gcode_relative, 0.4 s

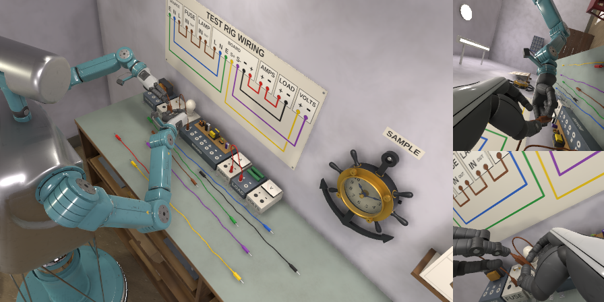R 598 101 166, 25 92 -31, 96 -26 0, 1, tips 18 34 106, 19 56 108, 6 45 64. L 583 126 212, 41 -55 -72, 22 83 -51, 13, tips 15 -27 124, 15 -67 125, 7 -44 75. Base. Camera -46 -777 1136, 52 44 -73, 74 -66 13

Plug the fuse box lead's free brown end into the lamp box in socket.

T1 G91 G1 X0.0 Y0.0 Z0.0 A0.0 B0.0 C0.0 S0.0
T2 G91 G1 X9.4 Y-17.1 Z-17.4 A0.0 B0.0 C0.0 S12.6
